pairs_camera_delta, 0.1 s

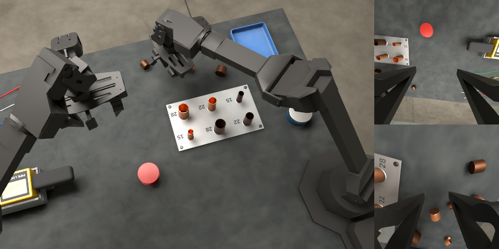R -43 -151 921, 0 35 94, -57 -77 29, 39. L -179 -17 671, 3 33 94, -95 30 -8, 66. Camera 859, 0 -36 -93

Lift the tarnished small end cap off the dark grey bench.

R: position x=+2 y=-7 z=+4 rotation rx=+0.1 ry=-1.5 rz=-4.1 grip=-5 | L: position x=+0 y=+0 z=+0
